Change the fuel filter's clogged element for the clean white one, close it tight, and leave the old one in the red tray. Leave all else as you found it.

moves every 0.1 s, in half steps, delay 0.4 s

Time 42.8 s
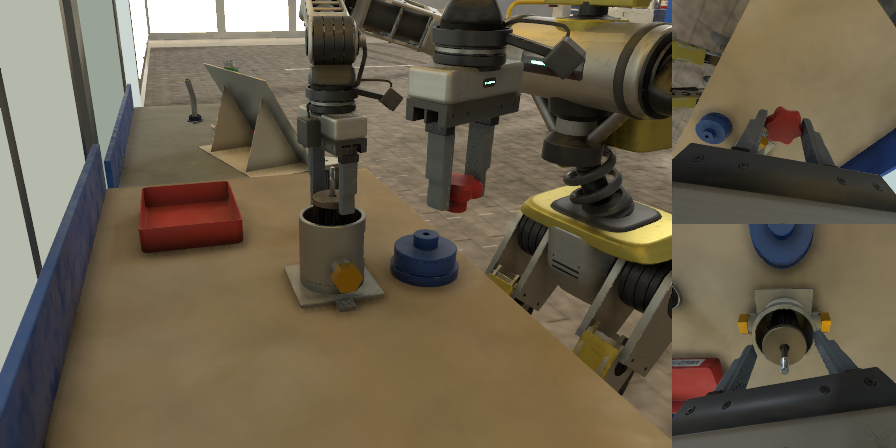C522 R504571444500600500547500412079e502504515 L535548385500600500425500434045e605484371

R500500500500500500460
R500500500500500500460
R500500500500500500490
R500500500500500500490
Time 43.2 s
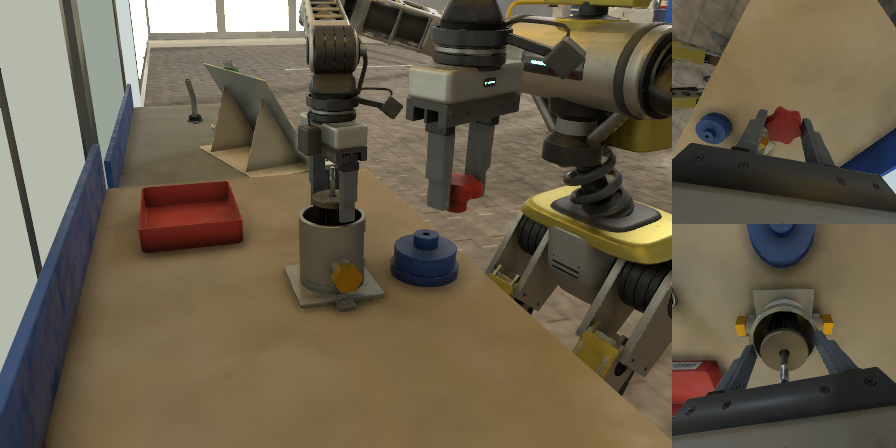C522 R504573444500600500547500412074e501505515 L535548385500600500425500434045e605484371

R500500500500500500490
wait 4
R500482500
R500462500
R500430500
R500402500e515456503
R500386500e519448504
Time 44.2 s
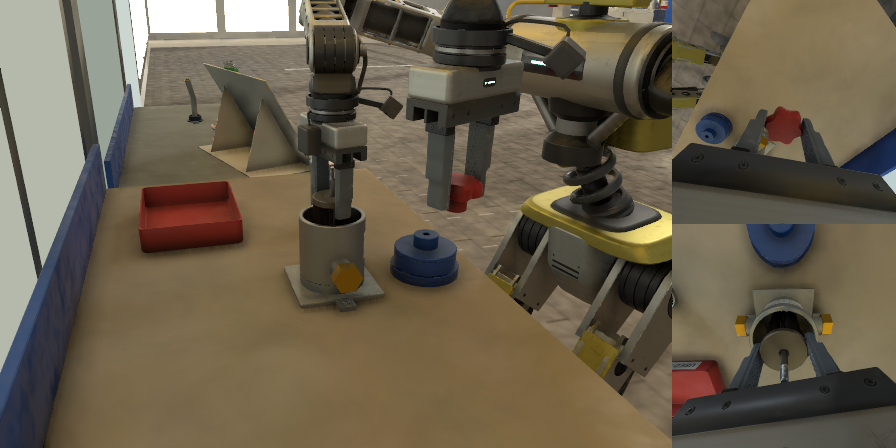C522 R504573444500600500547500412055e501505515 L534548385500600500425500434045e605484371

R500382500e522450500
R500382500e522452496
R500388500e523456494 L502500501
R502406501e520464492
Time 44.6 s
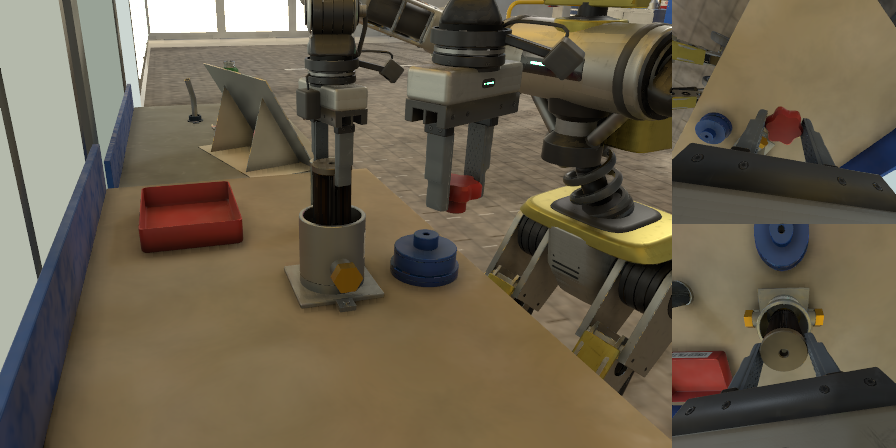C522 R504555444500600500547500412055e504497516 L534548385500600500425500434045e605484371

R502430501e517474493
R502462501e511486495
Re502498497
R498504499
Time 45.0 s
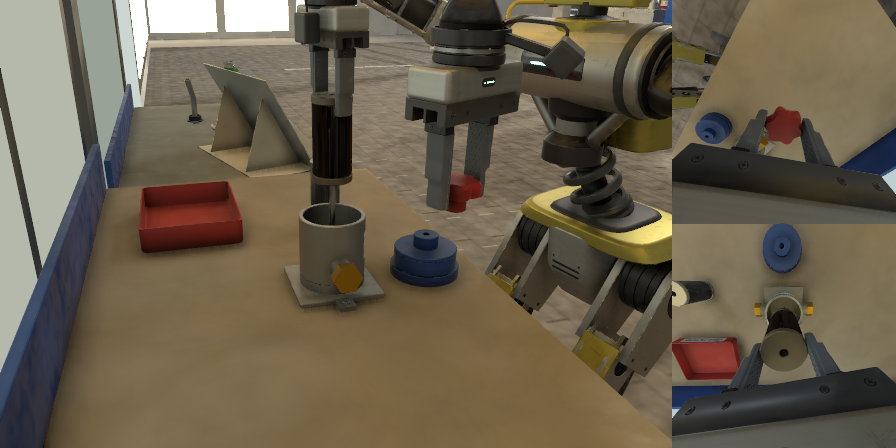C522 R503535444500600500547500412055e507490516 L534548385500600500425500434045e605484371

hold
R498500503
R484496516500504500500
R464492531500508500500
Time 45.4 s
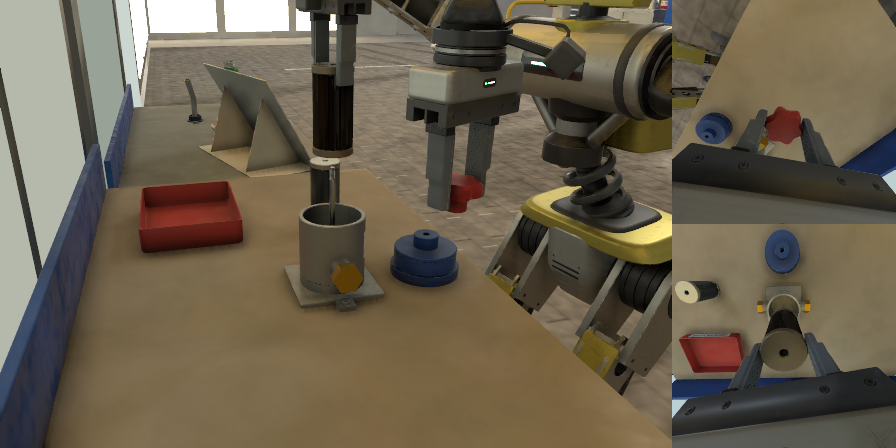C522 R504528444500600500547500412055e510487515 L535548385500600500425500434045e605484371

R444504549500512500500
R429520560500514500500
R423532566500514500500e484522555
R424536567500514500500e486522551
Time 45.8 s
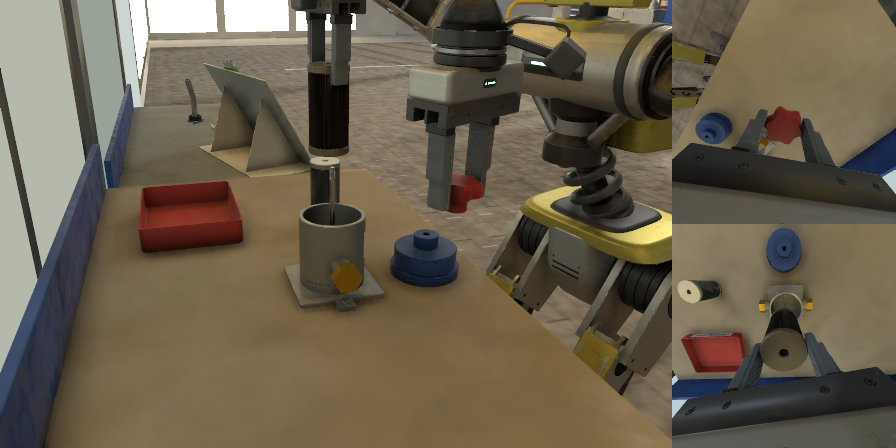C522 R500527447500600500544500410055e509487518 L535548385500600500425500434045e605484371

R426540565500516500500e489526548
R426542565500516500500e489528541
R426542565502514501500e491528538
R427542563502514501500e493526531
